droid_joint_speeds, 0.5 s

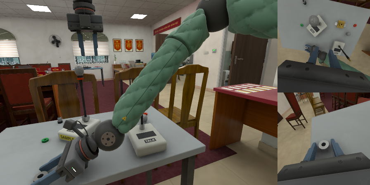R joints 111 -10 -130 104 -51 -22 -18, 562 427 16, 0 91 -42, 100 0 0, 47. L joints 129 49 -112 102 115 -93 49, 740 278 344, 0 0 -100, 0 -100 0, 34. Torso joints 499. Camera 205 247 316, 93 -27 -25, -28 -96 -3

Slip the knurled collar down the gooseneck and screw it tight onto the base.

[0.01, 0.00, 0.00, 0.00, -0.01, 0.00, 0.03, 0.60, 0.00, 0.00, 0.00, 0.00, 0.00, 0.00, 0.00, 0.69, -0.002]
